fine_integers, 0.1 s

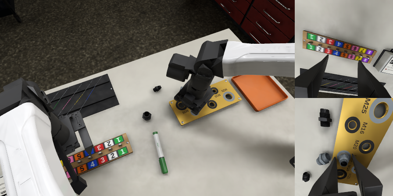R 423 -89 35, 0 0 -100, -96 -29 0, 40. L 415 351 115, 1 5 -100, 5 100 5, 75. Camera 241 217 612, 42 -23 -88, -52 -85 -3
42274,-8943,3480,25231,-18696,89,4009,41539,35062,11483,858,31347,822,7500

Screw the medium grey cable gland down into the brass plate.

42312,-8923,3419,28582,-12984,74,4007,41541,35045,11483,866,31347,822,7500
